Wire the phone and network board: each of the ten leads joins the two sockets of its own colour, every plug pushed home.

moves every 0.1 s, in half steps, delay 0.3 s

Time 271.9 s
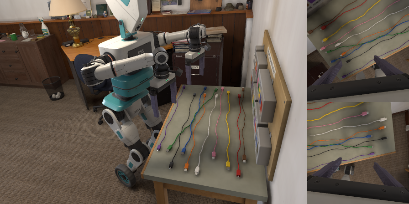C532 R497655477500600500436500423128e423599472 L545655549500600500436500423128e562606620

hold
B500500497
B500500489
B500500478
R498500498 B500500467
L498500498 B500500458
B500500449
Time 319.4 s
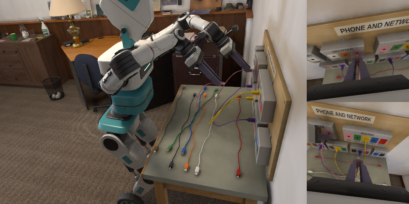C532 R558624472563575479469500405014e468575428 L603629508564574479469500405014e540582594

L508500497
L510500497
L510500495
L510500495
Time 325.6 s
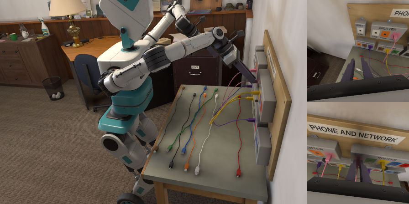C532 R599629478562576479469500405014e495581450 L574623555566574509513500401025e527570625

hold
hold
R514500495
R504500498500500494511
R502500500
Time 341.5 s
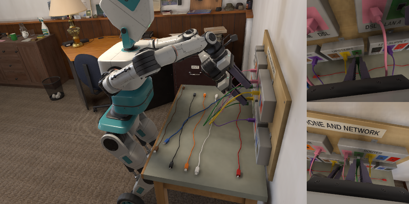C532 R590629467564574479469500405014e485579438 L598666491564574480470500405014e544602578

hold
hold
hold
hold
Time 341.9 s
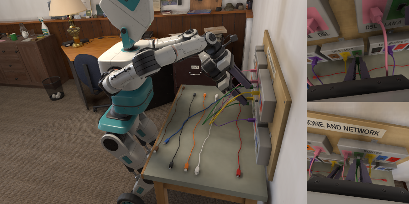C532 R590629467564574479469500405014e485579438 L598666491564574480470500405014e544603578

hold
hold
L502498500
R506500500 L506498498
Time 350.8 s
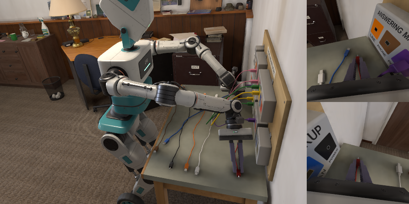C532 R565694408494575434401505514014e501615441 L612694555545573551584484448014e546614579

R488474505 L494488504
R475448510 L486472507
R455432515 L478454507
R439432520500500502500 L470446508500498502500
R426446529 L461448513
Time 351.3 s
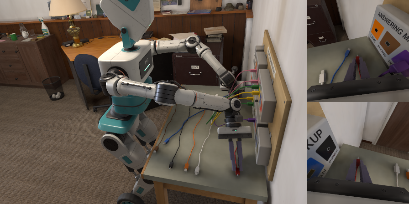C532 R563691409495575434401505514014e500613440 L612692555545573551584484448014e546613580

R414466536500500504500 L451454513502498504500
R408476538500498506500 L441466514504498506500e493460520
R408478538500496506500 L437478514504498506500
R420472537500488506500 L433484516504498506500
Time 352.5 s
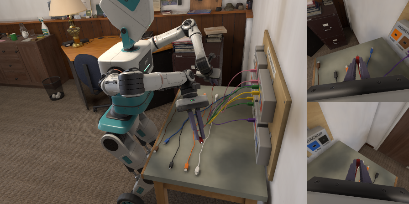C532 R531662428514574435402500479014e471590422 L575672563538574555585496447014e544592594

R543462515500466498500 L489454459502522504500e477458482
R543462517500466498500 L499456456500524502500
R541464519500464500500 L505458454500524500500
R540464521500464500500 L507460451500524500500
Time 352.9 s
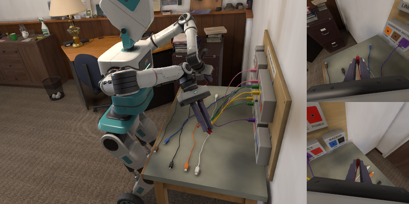C532 R542653431533574442413500450014e466587420 L567661555544574550575500434014e539581591

R538464524500464500500 L507460449500524500500
R536464526500464500500 L507458449500524500500
R534462528500464498500 L505458450500526500500
R532462530500464498500e484494497 L505460448500526500500
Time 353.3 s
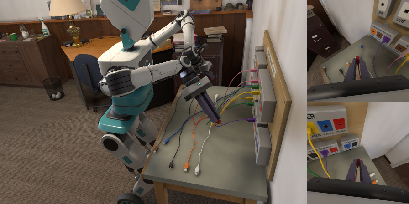C532 R550646435546574452428500431014e463586419 L568653546552575542563500422014e537578589

R528458530500464500500 L505460448500524498500
R522456533500464500500 L503458448500524498500
R520454533502464500500 L501458448500524500500
R520456533500466500500 L501458448498524500500
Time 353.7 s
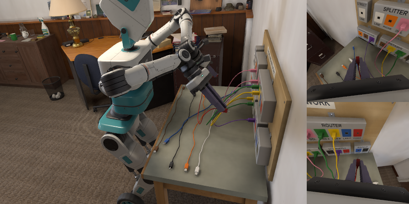C532 R557637442558574466450500414014e459586418 L569643534559575532547501412014e534575586

R522462535500464500500 L500460446498524500500
R524470534500464498500 L498460446500524500500
R524476530500466498500 L497460448500524500500
R518480527500470500500 L497464454500522500500
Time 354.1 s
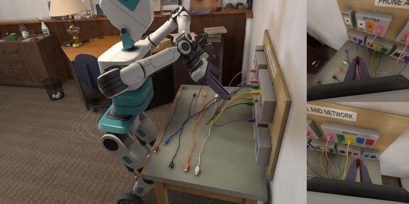C532 R562627449565574483475500403014e457585418 L569634523564575520530500404014e531572584

R512482523500474500500 L497470462500518498500
R509484517500482500500 L496478472500514498500
R505490512500488500500 L497486480500508500500
R503494508 L501494490498504500500
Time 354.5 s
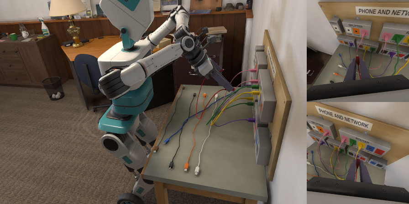C532 R566622456567574500499500400014e458586417 L568626512566575509513500401014e529570581

hold
hold
hold
hold
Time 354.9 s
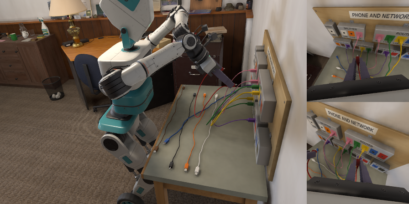C532 R567620458567574505507500400014e459587418 L568623508567574504507500400014e528570580

hold
hold
hold
B500500495
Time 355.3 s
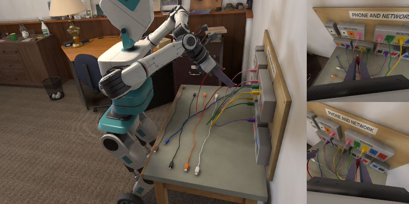C532 R567620458567574505507500400014e459587418 L568623508567574504507500400014e528570580

B500500482
B500500466
R498500496 L498500496 B500500452
B500500441
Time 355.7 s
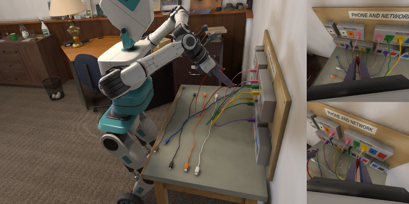C532 R566620457567574504506500400014e458587418 L567623507567574504506500400014e528570580

R498500498 B500500435
B500500434
R498500500 B500500438
B500500447
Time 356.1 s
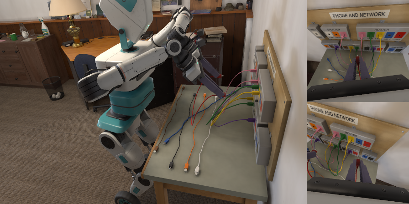C532 R550620438567574493490500400014e440587416 L559623487566574493490500400014e532570567

B500500460
R502500502 B500500475
R504500502 B500500490
R504500502 L502500504
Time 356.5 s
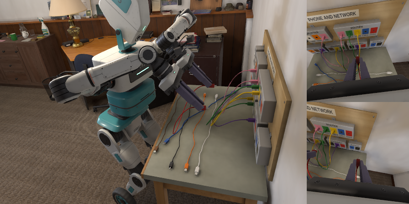C532 R529620420565574482472500404014e415587419 L547623467564574482473500404014e534570549

hold
hold
hold
hold
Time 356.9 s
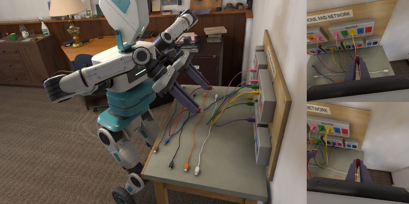C532 R526620418564574480469500405014e410587421 L545623465564574479470500405014e535570546

hold
hold
hold
hold
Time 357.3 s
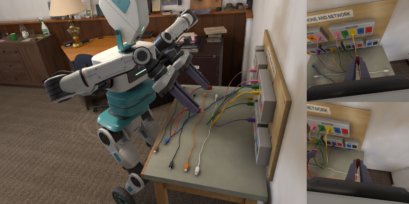C532 R525620418564574480470500405014e410587421 L545623464564574479470500405014e535570546

hold
hold
hold
R516504497 L515500477
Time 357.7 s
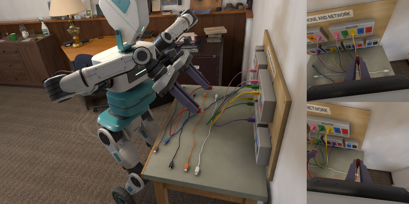C532 R525620418564574480470500405014e410587421 L545623464564574479470500405014e535570546

R536508494 L531498454
R553514488 L553496450500502500500
R565516488 L571492459
R573514489 L582488466
R573516489 L582490470
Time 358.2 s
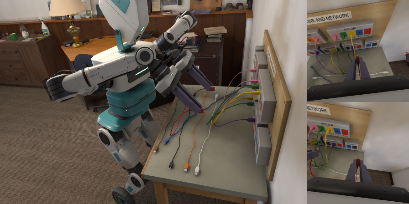C532 R531621417564574480470500405014e416586421 L549623458563575480470500405014e534573541

R572516491 L575510475
R570514499 L563534480
R567510514e564494522 L539560487
R562506528 L518580495
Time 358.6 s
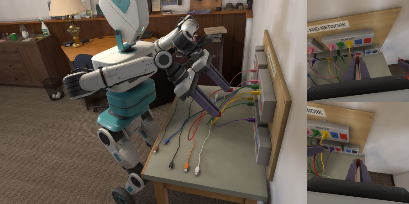C532 R547625414563575480470500405014e432587423 L567621451563575479469500405014e536578538

R551504539 L506588498
R543504547 L504588498
R540496555 L506586498
R540490565 L508590497
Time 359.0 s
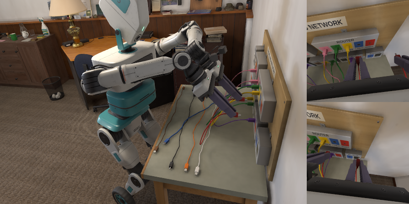C532 R561627418564574480470500405014e445586428 L575636448564574479469500405014e541585537

R541494547 L516584493
R544504521 L521568491
R542506505 L530554492
R536506496 L533538490
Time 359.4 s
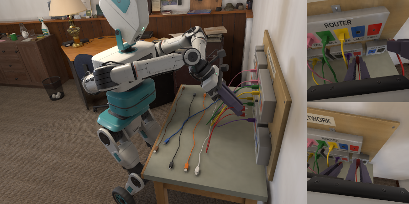C532 R569627428564574480470500405014e451585432 L576653448563575478468499405014e543591537

R522502495 L522518493
hold
hold
R498500498
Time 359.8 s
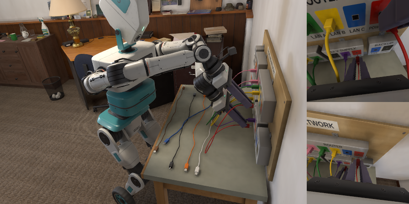C532 R578628430564575480469500405014e460587437 L583665446564574479469500405014e544599533

L500500500
hold
hold
R502500500 L502500500
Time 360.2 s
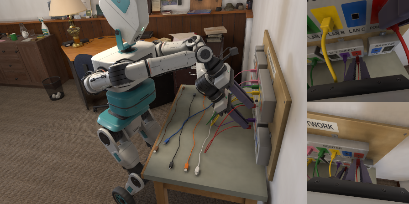C532 R579628430564574480469500405014e461587437 L583665445564574479469500405014e544600533

R506500498 L506500498
R510500497 L510500497
R510500495 L510500497
R510500497 L512500497
R510500497 L510500495
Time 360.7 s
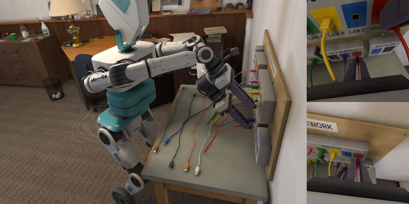C532 R579629429564574480470500405014e462588438 L584665445563574479469500405014e544600533

R512500497 L514500495
R514502495 L518500493
R516502493 L524500492
R520502493 L527500490
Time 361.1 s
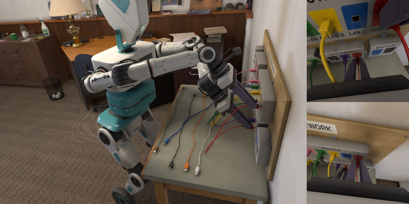C532 R581628429564574480469500405014e464589439 L585665445563575480469500405014e543601532

R521500491 L529500490
R523500490 L529500488
R527500488 L533500488
R529500488 L537500486
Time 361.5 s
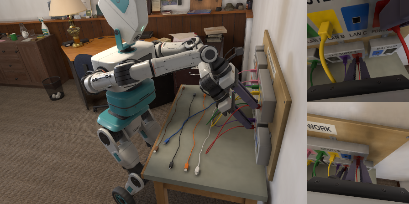C532 R582629429562576480470500405014e466590441 L586666445562576480469500405014e543602532

R529500488
L531500488
hold
hold
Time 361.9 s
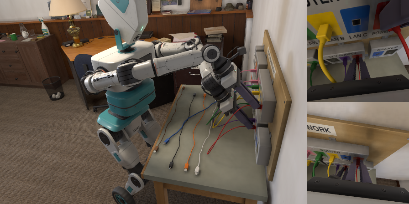C532 R583629428562576480470500405014e469591443 L587666444562576481469501405014e542603531

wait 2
R514500493 L518500493
R504500496498502494511 L506500496496500494511
R502500498 L502500498
R502500498500500496500 L504500498498502496500
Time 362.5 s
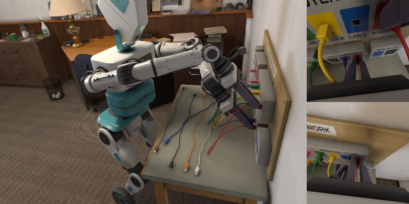C532 R583629428562576480470500405014e469591443 L587666444562576481469501405014e542603531

hold
R498496500 L496496500
R480474505 L474476508
R458452509 L451456515
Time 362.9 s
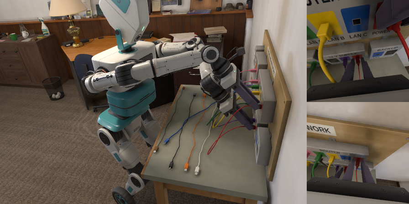C532 R583629428563575480469500405025e467590441 L588666444563575480469500405025e543602532

R437448494500506500500 L433442522
R426454473500512500500e436462474 L425438525
R423464457500514500500e432468472 L423436525
R423470451502516500500e436476474 L423434525
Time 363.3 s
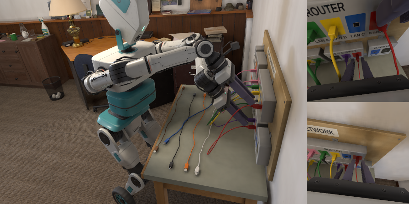C532 R577622429564574479469500405025e462586439 L580659446564574479469500405025e544597534

R424474447502516502500 L428432529500496500500
R431478452500516502497 L432432537500494502500
R452494475500516502500 L444438556502486502500
R474512498500518500500 L459450575502478500500e484454525
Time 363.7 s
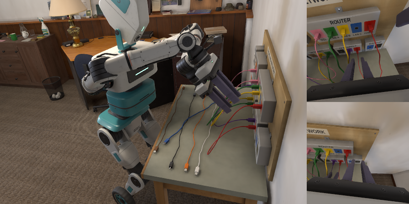C532 R560614419561574472458501409025e447579433 L563644452564574479469499405025e541586538

R481530509500524502500 L484476589500470500500e496464532
R475538514500532502500 L507500598500464502500
R471540516500534500500 L521520601502462502500
R467540516500534500500 L525528601502462502500
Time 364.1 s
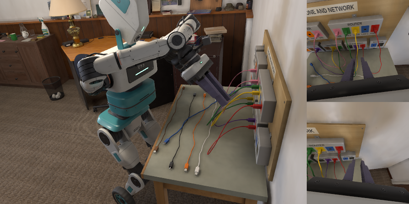C532 R550614415557574464446501416022e438577430 L552632466566574486481499402025e537575543

R463540518500536502500 L523528603502464502500e511482541
R463540522500536502500 L521526607502464500500e505476546
R461540523500536500500 L519520607500466500500e505476550
R461540523500536500500 L517516605500470502500e504474558
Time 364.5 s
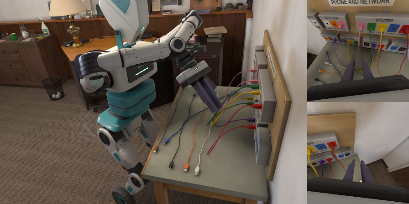C532 R543623419545574451426500433022e439574433 L557636488567574505508499400025e542573551

R460540527502534500500 L519516605502476502500e512484563
R458542529502534500500 L521520605502478500497e522500567
R458542531500536502500 L525522601500482500500e525508573
R458540533500536502500 L531522598500486500500e523510579
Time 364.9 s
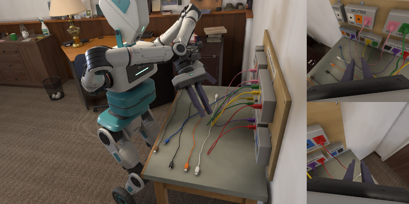C532 R533633425528574439409501458022e445571438 L562641515563574522533499406025e544566567

R456540535500534500500 L533524598502490502500e522516583
R456542535502534500500 L532526596502492500500e520522585
R456542539502536502500 L534526594502492500500e516528589
R455540541500536502500 L534526594502492500500e510534594
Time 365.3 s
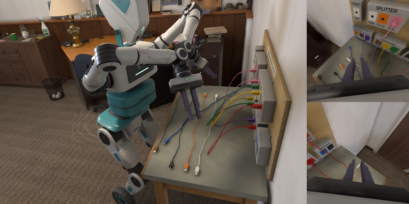C532 R525641431513574434402500481022e451571442 L567645534561574528543499410022e548568580

R455540543500536500500 L534526596500492500500e505542598
R455540545500534500500 L536526594500492500500e503554598
R457540549500534500500 L541534581502494500500e508576590
R457542551502536500500 L549544569502494500500e509590576
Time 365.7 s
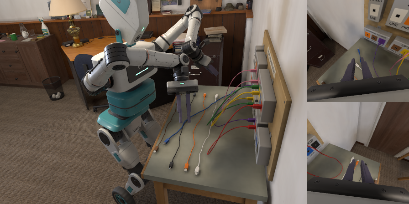C532 R515650440495574433400500508022e458573447 L575652556559575532548500412022e552574600

R457542551502536500500 L555554544e511588547
R459542553500534500500 L559560520500496498500e515574517
R460544555500534502500 L562562500e518548495
R462550555502534500500 L561562486e521536479
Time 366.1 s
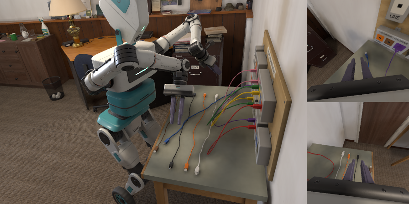C532 R505659451477574437406500534022e466576451 L585660573556575534552500415022e553591621

R471564544502526500500e529532516 L559560478e524528470
R482574529500518500500 L557560476e522530468
R493570515 L551552479e518524471
R498558504502502500500 L539542483e513522479
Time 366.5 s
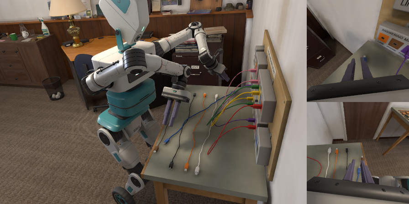C532 R497670463462574445418500557022e473582455 L598674573556575536554500416022e557603622

R500534500 L521522487
L506506494500502500500
hold
L500500498
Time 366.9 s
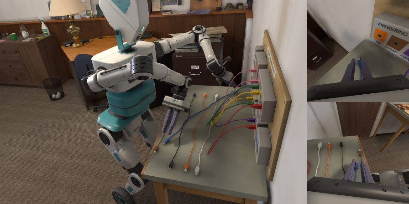C532 R495684465458574447421500562022e479591458 L608685569556574536554500416022e561608616

R500502500
R500514500 L500514500
R498526500 L500528500
R498532498 L500534500
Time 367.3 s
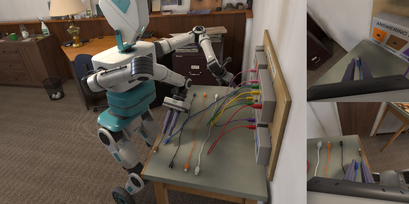C532 R495685465459575447421500562022e479592458 L608685569557574535553500415022e561609615

R500532500 L500532500500502500500
R500528500 L500528500
R498524500500498500500 L500522500
R500514500 L500514500
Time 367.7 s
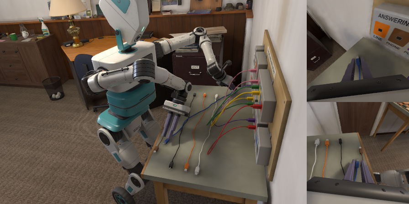C532 R495690465459574447421500562022e480595458 L608691569557574535553500415022e562610614

hold
hold
R500500500500500500478 L500500500500500500478
hold
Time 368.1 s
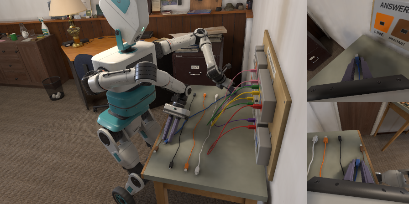C532 R495694465459574447421500561022e482598458 L608695569557574535552500415022e562612613

hold
hold
hold
hold
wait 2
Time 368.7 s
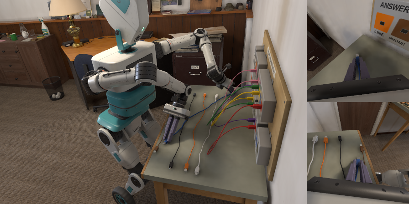C532 R495694465459574447421500561014e482598458 L608695569557574535552500415014e562612613

R500470502 L488478503
R502436502 L476456508
R507414491500492500500 L467440512500496500500
R515408479500482500500 L455434513500492500500
R524422464500472500500 L441444516500482500500
R531440454498466500500 L431460519502474500500
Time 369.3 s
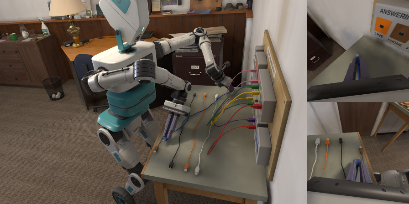C532 R495688466460575447421500561014e480594458 L606690570557575535552500415014e561611615

R535456454498464502500e471464490 L429474515502470500500
R535462456500462502500 L427480513502468500500
R535464458500462500500 L422478505500468500500
R537464459500462498500 L421474493500472502500e511468455
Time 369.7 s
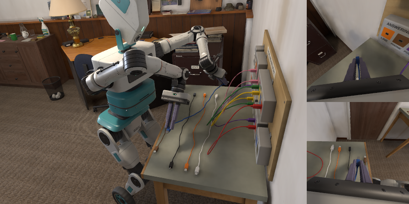C532 R500670458471575440410500544014e472582454 L593678573553575541562499421014e559608618

R538466463500462498500 L430468473500484502500e508440437
R538466465498464500500 L447460453500496500500e501424428
R538464467498464500500 L468458436500512502500e491420424
R538464469500462500500 L489460425500524502500e485432429
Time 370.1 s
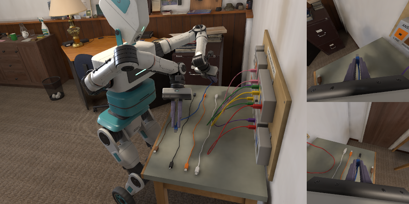C532 R508662449490575434401500516014e465576450 L576673574542575551578499437014e562604611

R536464472500462500500 L499462418500528500500e482438435
R536464476500462500500 L503462418500530500500e480450443
R537464480500462498500 L503462418500532500500e483466453
R535464482500462498500 L498462416498532500500e485476457
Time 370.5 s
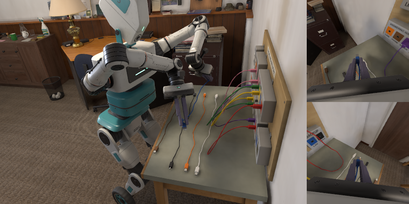C532 R517654441509574434401500487014e456572445 L569664561546574549573500431014e560588595

R533464482500462500500 L498464416498530500500e483474457
R533464484500464500500 L496464416500530500500e473460458
R531466488500464500500 L496462414500532500500e469462460
R529464490500462500500 L494462414500532500500
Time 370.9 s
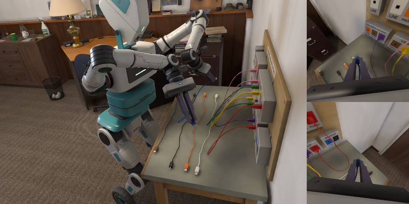C532 R525646437528574439409500459014e446571439 L568655542556574536555500416014e556579583

R530464492500462500500 L492464416498530500500
R528464494500462500500 L490464414498530500500
R526464494500462498500 L488464415500530500500
R528464494500462498500 L488464415500530498500
